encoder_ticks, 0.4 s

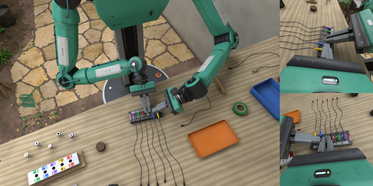R joints 16 21 -62 123 -26 -90 -115, 479 -56 37, 82 -5 -58, -7 -100 0, 6. L joints 30 29 -51 103 -97 58 -53, 491 -22 35, -5 -84 -55, -100 8 -2, 0. Torso joints 648. Camera 890 -167 865, -52 11 -85, 28 96 -5
2235,2288,1337,3449,1749,1026,742,6,2393,2378,1465,3215,947,2711,1447,0,648

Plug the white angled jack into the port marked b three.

2237,2287,1338,3448,1751,1025,741,21,2394,2375,1454,3204,931,2716,1454,0,647
